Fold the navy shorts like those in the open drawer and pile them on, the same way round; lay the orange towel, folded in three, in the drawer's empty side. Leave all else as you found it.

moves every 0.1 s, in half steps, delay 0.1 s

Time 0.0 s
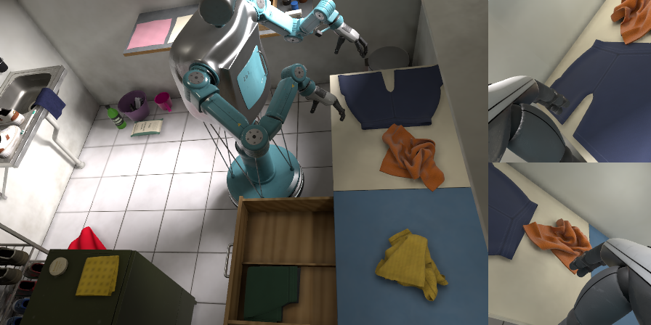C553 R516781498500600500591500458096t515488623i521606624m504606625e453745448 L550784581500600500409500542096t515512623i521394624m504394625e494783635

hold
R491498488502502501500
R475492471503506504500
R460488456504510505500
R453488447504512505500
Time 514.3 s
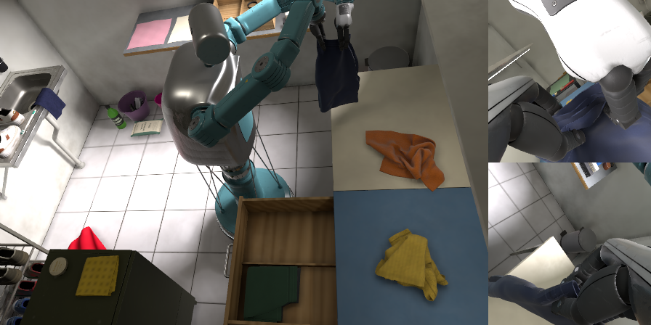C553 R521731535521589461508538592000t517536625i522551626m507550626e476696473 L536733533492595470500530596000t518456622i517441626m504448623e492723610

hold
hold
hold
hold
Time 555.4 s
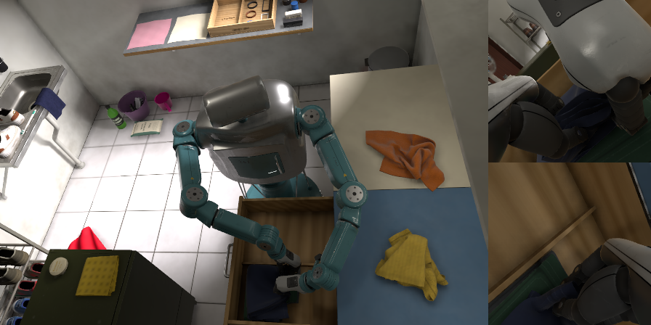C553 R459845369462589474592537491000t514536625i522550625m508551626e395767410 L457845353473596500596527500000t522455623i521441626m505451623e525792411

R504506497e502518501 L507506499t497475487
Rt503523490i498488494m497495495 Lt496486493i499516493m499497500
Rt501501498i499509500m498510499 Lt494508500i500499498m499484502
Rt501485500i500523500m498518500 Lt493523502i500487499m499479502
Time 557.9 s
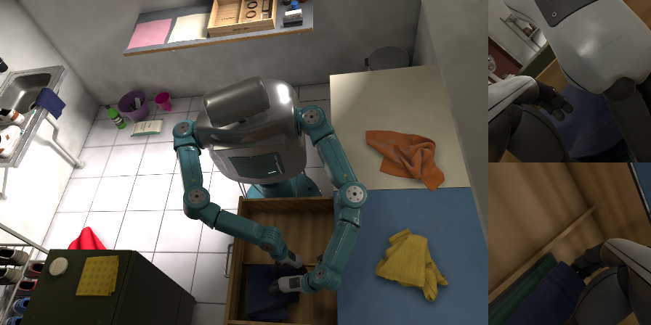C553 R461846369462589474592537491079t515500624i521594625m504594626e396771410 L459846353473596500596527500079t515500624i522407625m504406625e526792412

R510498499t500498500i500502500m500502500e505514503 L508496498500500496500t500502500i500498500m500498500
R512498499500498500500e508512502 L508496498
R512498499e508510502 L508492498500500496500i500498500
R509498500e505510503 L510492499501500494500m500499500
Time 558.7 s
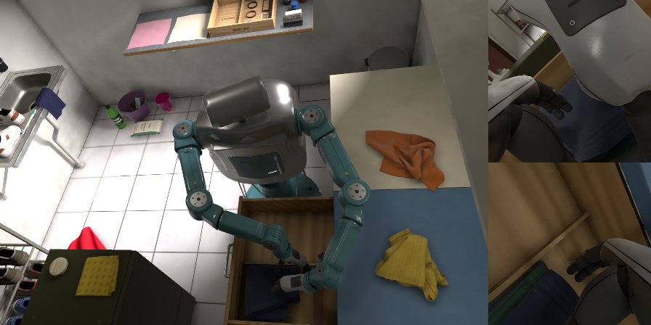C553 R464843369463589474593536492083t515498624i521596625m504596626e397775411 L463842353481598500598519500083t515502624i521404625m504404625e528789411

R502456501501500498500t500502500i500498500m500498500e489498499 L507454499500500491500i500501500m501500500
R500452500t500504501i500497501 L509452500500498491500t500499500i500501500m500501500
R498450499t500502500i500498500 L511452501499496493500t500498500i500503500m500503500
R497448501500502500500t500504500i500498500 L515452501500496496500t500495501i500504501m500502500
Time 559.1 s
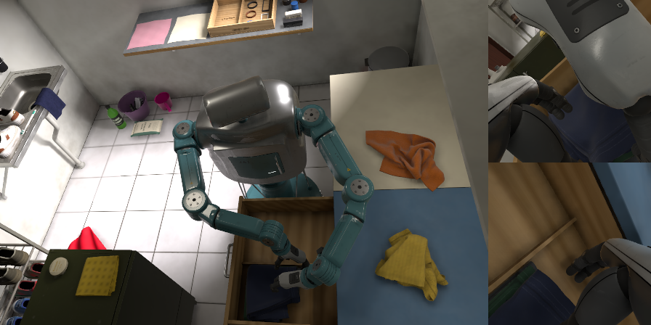C553 R465832369464590474593535492077t515501625i521593626m504594626e395772410 L465831353488599500599512501079t515500624i521406625m504406625e531781410

R494446499t500510500i500494500m500497500 L520450502502496496500t500498500i500503500m500502500e519466503
R488444498503504499500t500501500i500499500 L524448502501494498500t500496500i500503500e524466506
R482440499502504501500t500507500i500496500m500496500 L528448504500494500500t501489500i500507500m500504500e529470509
R478438499502506501500t500497500i500500499m500498500 L532448504500492500500t500501500i500501500m500501500
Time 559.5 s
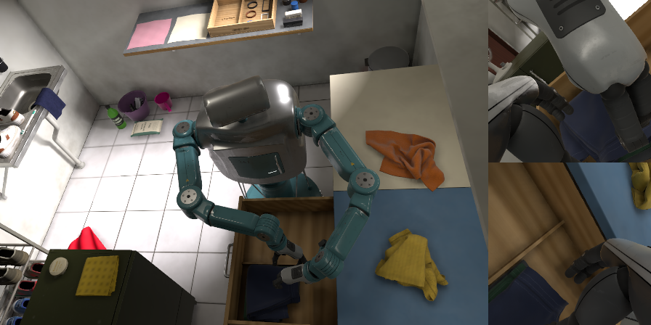C553 R463822369464590476593535490069t515506625i521590626m504592626e393767410 L469821353489599500599511505073t515497625i521410625m504407625e535775411

R474436497504506502500t500503500i500499500 L535444503499492502500t500492500i500506500m500505500
R470432497504506502500t500509499i500494500m500496499 L538440505501490503500t500502500i500499500m500503500
R466428500503506504500t500500499i500498500m500497500 L544440508501490503500i500501500
R462426498503506504500t500501500i500498500m500498500 L546440507500492504500t500500499i500501500
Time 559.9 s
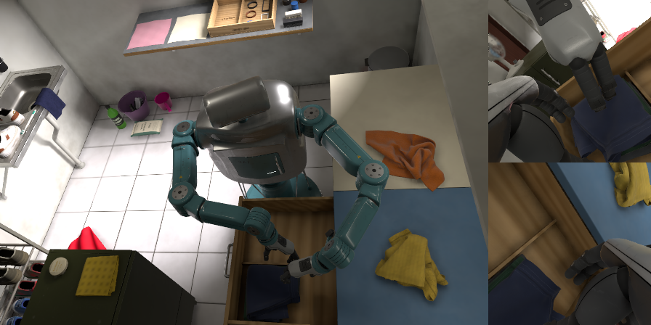C553 R456805369461590479592537486059t515512624i521585626m504587625e388758409 L478808354488599499599512512064t515492625i521413626m504412625e544769415

R460426499504506502500t500496500m500498500 L546440507500492504500i500501500m500503500
R460430499504504502500 L546444507501492503500t500495500i500504500
R462434498504504502500t500499500i500499500m500497500 L544446508499492502500t500499500i500501500m500502500e525474521
R467440498502504501500t500504500i500498500m500499500 L537452507499494502500m500502500e520474518
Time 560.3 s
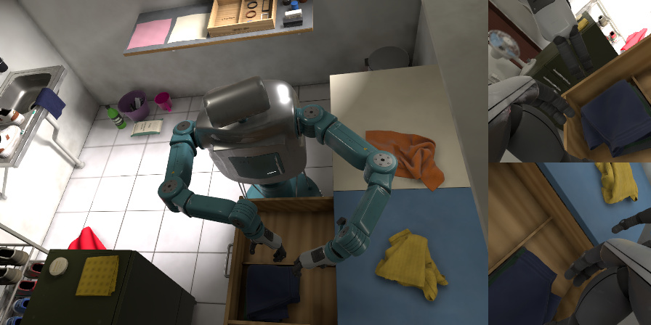C553 R448792369460590482591538484062t515509624i521586626m504586625e384752410 L487797355486599497597514517060t515490624i521416626m504414625e549766419

R473450499502504501500t500501500i500499500m500499500 L531460505502496501500m500501500
R482474499 L520480502
R494492499 L507494499
Rt500499500
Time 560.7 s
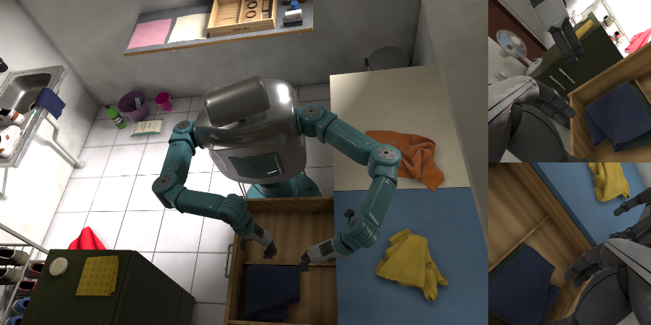C553 R443784368459590483591538483059t515510624i521584626m504585625e381747411 L492790356485599498597515520060t515490624i521416626m504415625e552762422

hold
R500498500 L500498500
R500490500 L500490500e497506501
R501476503497500501500e504478509 L499476502497500501500e491508500
R501462503e506464515 L501462503e484500500
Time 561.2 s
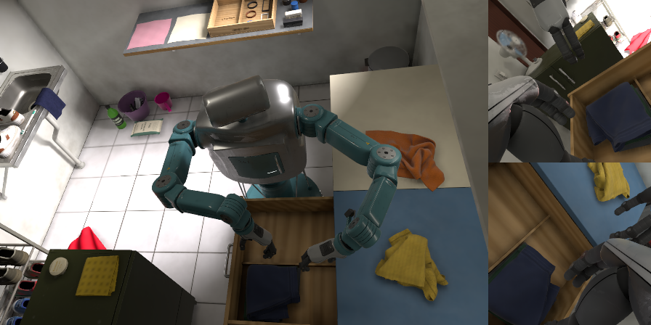C553 R443782368459590483591539483060t515510624i521584626m504585625e381745412 L492788356485599497597515520060t515490624i521416626m504415625e551763422

R501452503e511454517 L501450503e479486500
R501444503e513450518 L499444502e475478496
R500450500e511454517 L500450500e476476498
R500456500e509458516 L500458500e478472502
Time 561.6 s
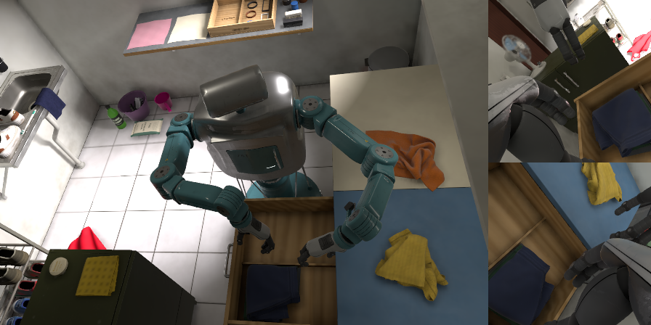C553 R443772369458589483591539482060t515510624i521584626m504585625e383737415 L492778357485599496597516520060t515490624i521416626m504415625e548760421

R500462500e510460515 L500462500e480468503
R501458498e510456515 L500458500e480466503
R499458497e510458515 L500458500e480466503
R500460500e510458515 L498458499e478464502
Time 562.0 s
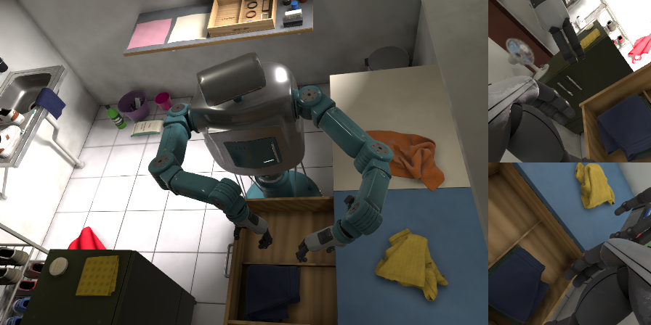C553 R443762369459589482591539482060t515510624i521584626m504585625e386725419 L493768357485599496597516520060t515490624i521416626m504415625e542752422

R500462500e510458515 L499462497e478464502
R501460498e513458514 L499462497e477466501
R499464497e511462513 L501464498e477468501
R499472497e509466512 L500472500501498498500e478472502
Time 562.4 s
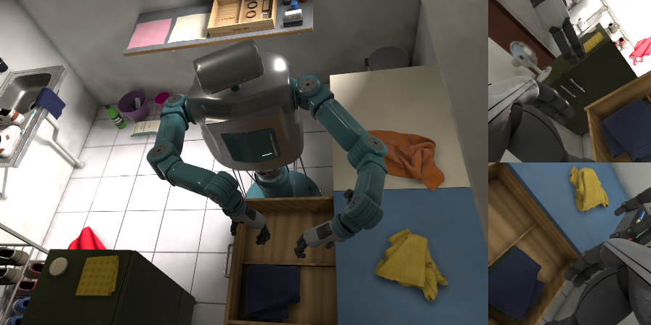C553 R443754369458589483591539482060t515510624i521584626m504585625e388718421 L492761357485599497597516520060t515490624i521416626m504415625e538746422

Re506476506 L498486499e479484500
R501498498502500501500 L499498497e487498500
L501502498500500500500
L501500498
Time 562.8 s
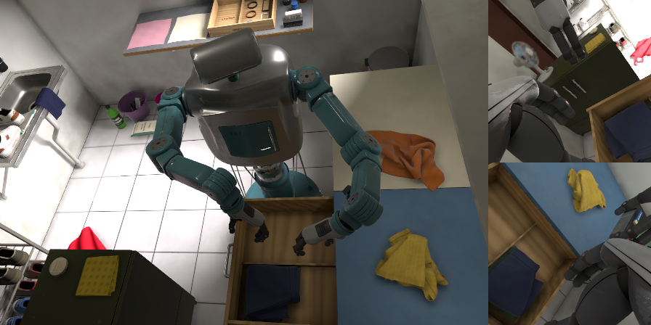C553 R443751369458589483590539483060t515510624i521584626m504585625e390714423 L492757356485599497597515521060t515490624i521416626m504415625e534742422

hold
hold
B500500502
B499500506
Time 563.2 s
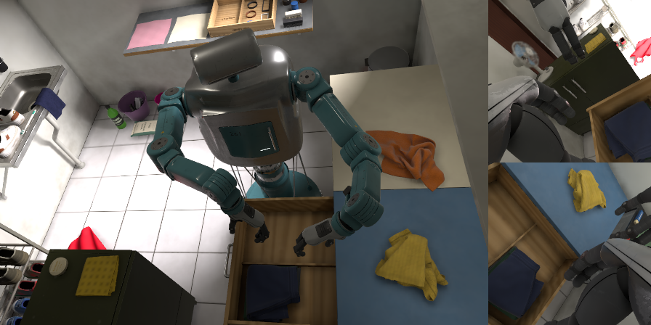C553 R443751368458589483590539483060t515510624i521584626m504585625e390714423 L492757356485599497597515521060t515490624i521416626m504415625e534743422

B498499513
B496498520
B495498527
B494498533
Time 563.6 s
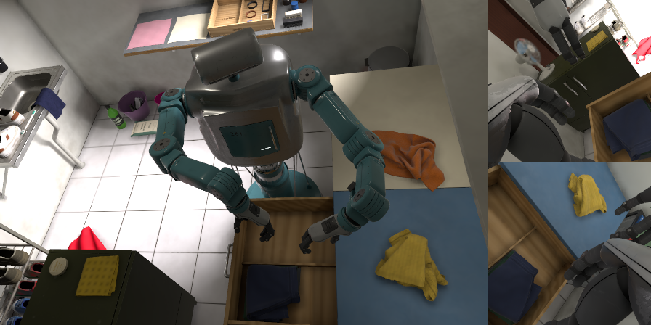C553 R450751370459589481591539487060t515510624i521584626m504585625e395714421 L499757360486599496596515525060t515490624i521416626m504415625e539743429

B493497539
B492496545
B492496551
B491496557
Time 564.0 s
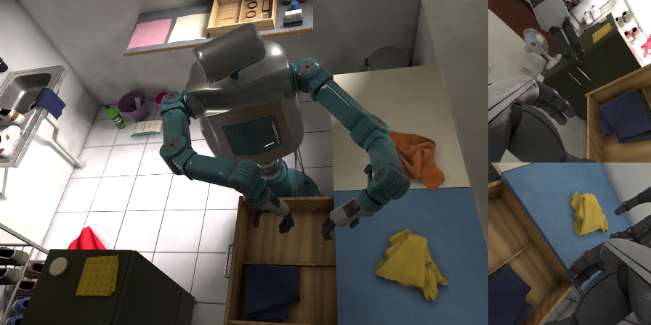C553 R464751374461589477592539497060t515510624i521584626m504585625e402714420 L514757370486599495592515535060t515490624i521416626m504415625e545743441

R500500500 B489495562
B488495566
B488495569
B488494572
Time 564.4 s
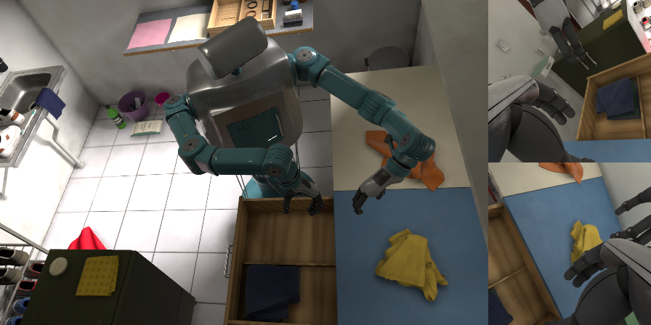C553 R487751385466589470591539514060t515510624i521584626m504585625e418714418 L537757390487599492584515552060t515490624i521416626m504415625e554743466

B488493576
B487493579
B486494580
B486494581
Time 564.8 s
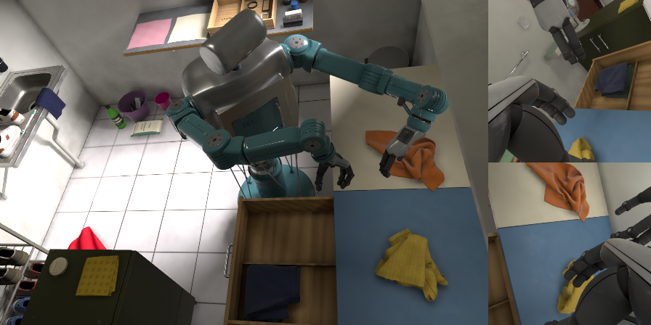C553 R512751404474589463585539535060t515510624i521584626m504585625e437714420 L560757421489599489570515570060t515490624i521416626m504415625e559743499

B486493583
R500500500501500498500 B486493583
B486493582
B487493581
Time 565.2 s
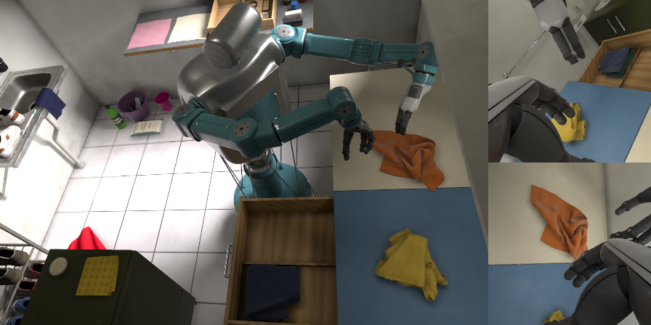C553 R534751431484589458574539555060t515510624i521584626m504585625e457714428 L575757459492599487550515586060t515490624i521416626m504415625e555743535

B487494580
B487494578
B487494575
B488494572
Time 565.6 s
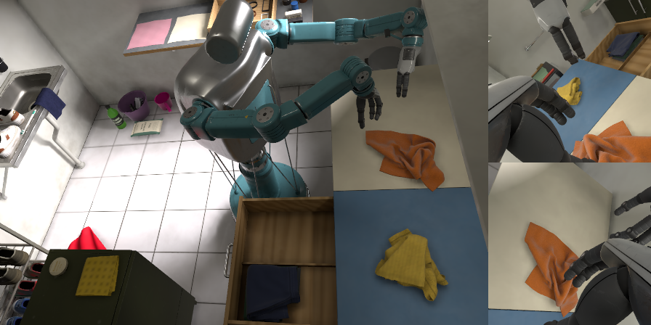C553 R549751466496589455556539574060t515510624i521584626m504585625e477714443 L581757504496599485524515596060t515490624i521416626m504415625e538743574

B489495568
B489495564
B490495559
B491496554
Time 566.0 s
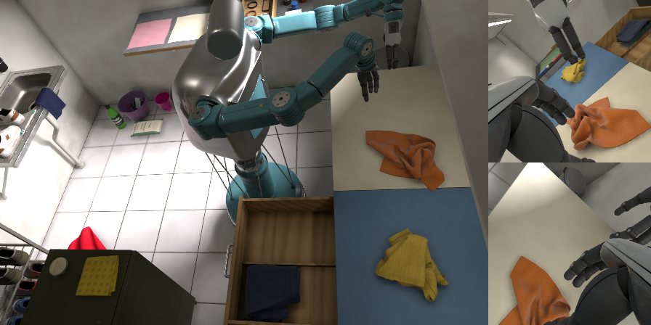C553 R553751493506589456539539583060t515510624i521584626m504585625e488714456 L577757538499599485504515599060t515490624i521416626m504415625e521743597

B492496549
B492497544
B493497538
B495498531
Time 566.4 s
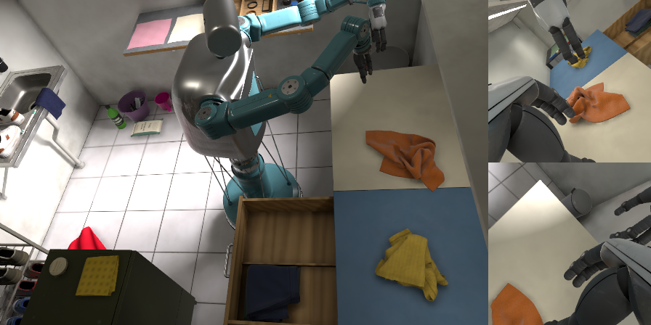C553 R553751513512589457527539588060t515510624i521584626m504585625e493714466 L570757561502599485489515598060t515490624i521416626m504415625e507743610

R501500498 B496498524
B497499517
B498499511
hold
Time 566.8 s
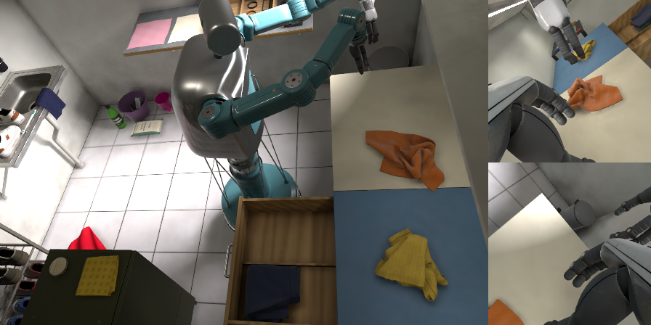C553 R552751522515589458521539590060t515510624i521584626m504585625e495714470 L566757570503599485483515597060t515490624i521416626m504415625e501743614

hold
hold
hold
hold
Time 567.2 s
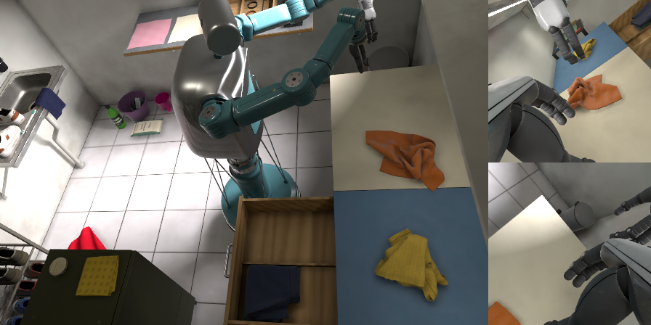C553 R552751523515590458520539590060t515510624i521584626m504585625e495714470 L565757571503599485483515597060t515490624i521416626m504415625e501743615

R497504489503502499500i500499500m500499500 L497508496502494501500m500501500
R495508477t500501500m500498500 L494514494502486501500t500499500m500501500
R492510468504502500500t500504500i500498500m500499500 L491520491502480501500t500495500i500502500
R491512466507504499500t500502500m500498500 L489522492501478503500t500498500m500502500
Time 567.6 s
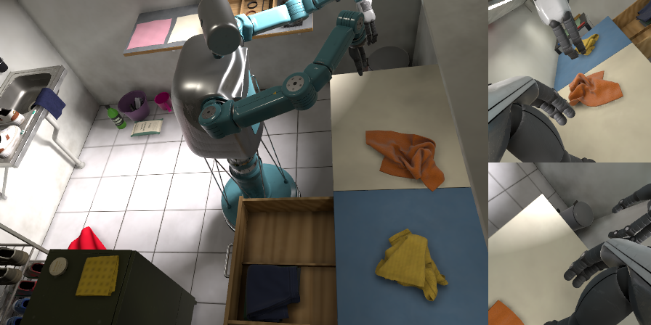C553 R551752519515590459521537590058t515510624i521584626m504584625e496714466 L564759570503599487476514596059t515490624i521416626m504416625e500745617

R490514460507506499500t500504500i500498500 L490526490503474504500t500496500i500502500
R490514456507506499500t500507500i500495500m500497500 L488528489503472504500t500492500i500505500m500504500
R488514455507504499500t500501500i500499500m500499500 L486530488501472503500t500499500i500501500m500501500
R488514455507504499500i500499500m500498500 L486530488502472501500i500501500m500502500
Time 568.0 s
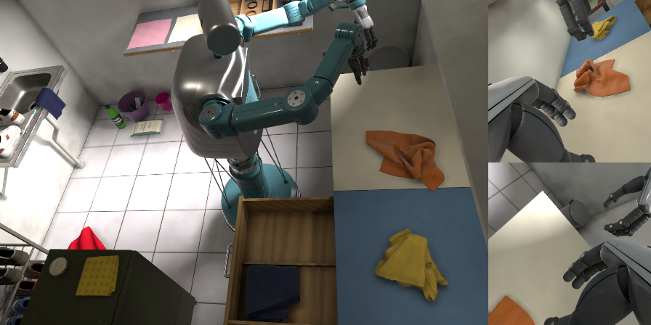C553 R549755511515592464525532591050t515516624i521580626m504581625e495717453 L562765568503599489457511590049t515484624i521420626m504419625e496751621

R488516455507504499500m500499500 L488530489504472502500
R488516455507506499500t500499500i500499500m500498500 L488528489503472504500t500501500i500501500m500502500
R488516455507506499500 L488528489503472504500m500501500
R488514455507506499500t500501500i500498500m500498500 L488530489503472504500t500499500i500502500m500502500
